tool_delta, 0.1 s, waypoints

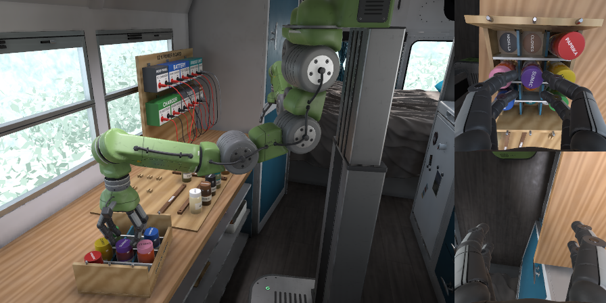R 252 464 1633, 0 100 0, -99 0 12, 126, tips 18 -74 147, 18 74 147, -18 74 147, -18 -74 147. L -269 524 718, 0 100 0, -100 0 8, 36, tips 19 25 147, 18 -27 147, -18 -29 147, -18 26 147. Base. Camera 634, 0 37 93, 100 0 0

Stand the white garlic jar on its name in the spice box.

R499500501500500500500r500500500 L487495487500500499499t500500500i500501499m500503500r500500500 B500500500
